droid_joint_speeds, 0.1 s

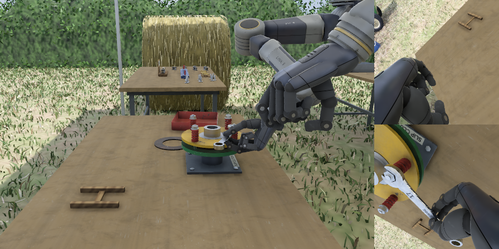R joints 1 81 -117 101 35 -91 -59, 471 -23 148, 98 -16 -12, -13 -6 -99, 0, tips 16 41 123, 22 57 125, 4 56 124, -10 37 59, -21 38 55. L joints 93 102 -89 115 92 -49 16, 428 340 272, 0 -1 -100, -99 17 0, 17, tips 17 -24 106, 17 -69 108, 7 -44 74, -10 -40 66, -21 -39 59. Torso joints 644. Base. Camera 603 805 424, -3 -96 -28, -100 3 -1

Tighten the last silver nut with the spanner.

[-0.15, -0.08, 0.27, -0.54, 0.29, -0.24, 0.07, 0.99, 0.000, 0.000, 0.000, 0.000, 0.000, 0.000, 0.000, 0.000, 0.000, 0.000, 0.000, 0.000, 0.000, 0.000, 0.000, 0.00, 0.00, 0.00, 0.00, 0.00, 0.00, 0.00, 0.82, 0.000, 0.000, 0.000, 0.000, 0.000, 0.000, 0.000, 0.000, 0.000, 0.000, 0.000, 0.000, 0.000, 0.000, 0.000, 0.000, 0.000, 0.000, 0.00]
